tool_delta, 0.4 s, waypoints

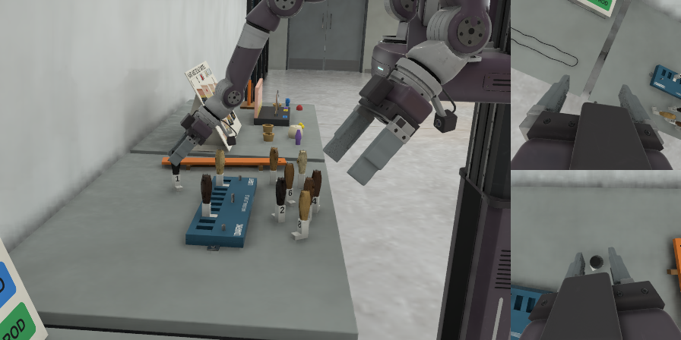R -203 383 1351, -64 76 -13, -20 -1 98, 46. L 132 197 697, -61 79 -10, -18 -1 98, 94. Base. Camera 474, 1 29 96, 100 -3 0

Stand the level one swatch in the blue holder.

R500500500501500501466 L500500500500500500500 B500500500
